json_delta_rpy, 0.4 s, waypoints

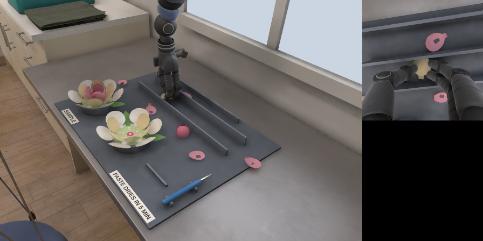R 694 -344 34, 4 -1 -100, -53 -85 -1, 22, tips 0 -23 176, 15 22 178, -15 21 177. Base. Camera -132 -900 634, 69 41 -60, 53 -85 3

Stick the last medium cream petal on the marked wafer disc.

{"arm": {"position": {"x": -10.7, "y": -0.2, "z": 62.7}, "rotation": {"roll": 0.1, "pitch": 0.0, "yaw": -3.0}, "grip": 0.05, "thumb": {"thumb_x": 0.0, "thumb_y": 3.5, "thumb_z": -1.1}, "index": {"index_x": 0.0, "index_y": -2.6, "index_z": -0.7}, "middle": {"middle_x": 0.0, "middle_y": -0.7, "middle_z": 0.3}}}
